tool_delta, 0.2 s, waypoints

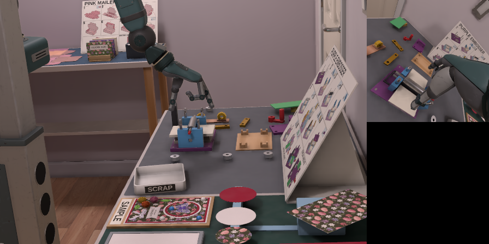R -13 476 1672, 3 100 2, 99 -3 -13, 70, tips 15 -11 123, 18 104 125, 6 44 78. Base. Camera 591, -2 30 95, 100 8 0

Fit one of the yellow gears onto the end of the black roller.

R500500500500500500501t500499500i497502500m501499496 B500500500
